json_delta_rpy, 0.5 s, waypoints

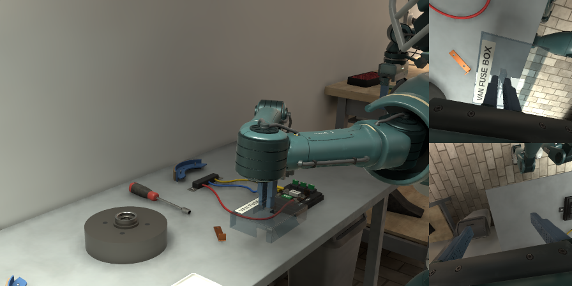R 287 -385 247, 0 0 -100, 0 100 0, 110. L 327 245 120, 0 -1 -100, -100 2 0, 11. Base. Camera -296 1274 652, 57 -76 -31, -79 -61 2

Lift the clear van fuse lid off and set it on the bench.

{"right": {"position": {"x": 0.3, "y": -0.3, "z": -0.3}}, "left": {"position": {"x": -1.1, "y": 4.1, "z": -58.9}, "rotation": {"roll": 0.2, "pitch": 0.1, "yaw": 0.0}, "grip": 0.00}, "base": {"forward": -0.1, "left": 0.0, "turn_left": 0.0}}
